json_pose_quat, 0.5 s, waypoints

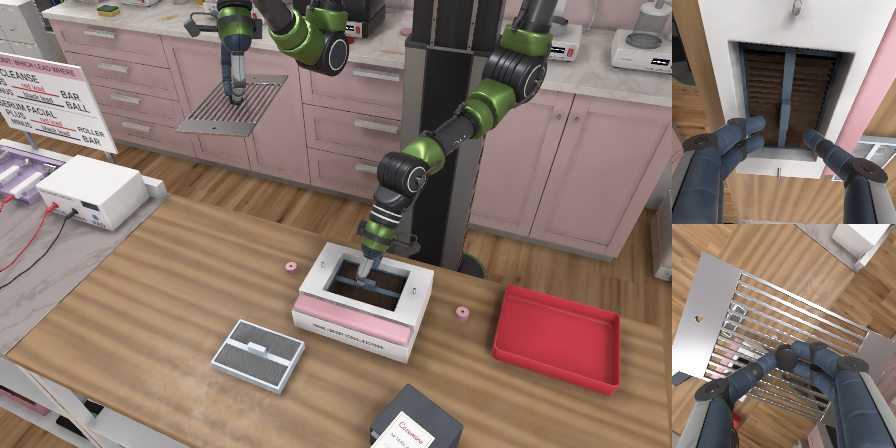R 497 -284 465, 12 -14 -98, -75 -66 0, 15, tips 0 -16 144, 12 16 146, -12 16 146. L 539 -3 117, 0 -21 -98, 100 1 0, 41, tips 0 30 145, 12 -29 146, -12 -29 147. Base. Camera 1162 241 887, -65 -32 -69, -40 91 -5
{"right": {"position": [0.497, -0.284, 0.465], "rotation": [0.039, 0.907, -0.411, 0.086], "gripper": 0.015, "thumb": [0.000, -0.016, 0.144], "index": [0.012, 0.016, 0.146], "middle": [-0.012, 0.016, 0.146]}, "left": {"position": [0.539, -0.003, 0.117], "rotation": [0.073, 0.699, 0.707, -0.073], "gripper": 0.041, "thumb": [0.000, 0.030, 0.145], "index": [0.012, -0.029, 0.146], "middle": [-0.012, -0.029, 0.147]}, "base": [0.000, 0.000, 0.000]}

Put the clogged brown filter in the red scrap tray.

{"right": {"position": [0.497, -0.284, 0.461], "rotation": [0.042, 0.906, -0.412, 0.086], "gripper": 0.000, "thumb": [0.000, 0.004, 0.135], "index": [0.012, -0.004, 0.137], "middle": [-0.012, -0.002, 0.138]}, "left": {"position": [0.539, -0.002, 0.114], "rotation": [0.074, 0.699, 0.708, -0.073], "gripper": 0.042, "thumb": [0.000, 0.031, 0.145], "middle": [-0.012, -0.029, 0.146]}}
